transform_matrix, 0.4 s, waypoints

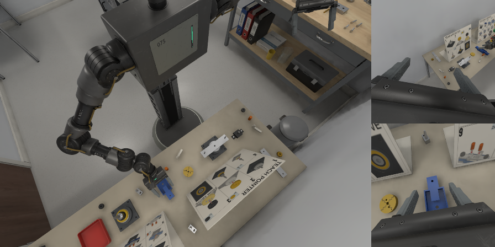R 458 -392 890, 67 -2 -75, -2 -100 0, 77. L 420 448 1351, 67 -52 -53, -70 -69 -20, 110. Base. Camera 579 -297 1837, -33 22 -92, 64 77 -4
right matrix: 0.746 -0.024 0.666 0.458 -0.018 -1.000 -0.016 -0.392 0.666 0.000 -0.746 0.890; gripper: 0.077
left matrix: 0.263 -0.696 0.668 0.420 -0.507 -0.689 -0.519 0.448 0.821 -0.202 -0.534 1.351; gripper: 0.110
base: 0.000 0.000 0.000

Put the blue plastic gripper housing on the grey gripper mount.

right matrix: 0.755 -0.032 0.655 0.410 -0.025 -0.999 -0.020 -0.388 0.656 -0.001 -0.755 0.891
left matrix: 0.263 -0.696 0.668 0.420 -0.507 -0.689 -0.518 0.448 0.821 -0.202 -0.534 1.351
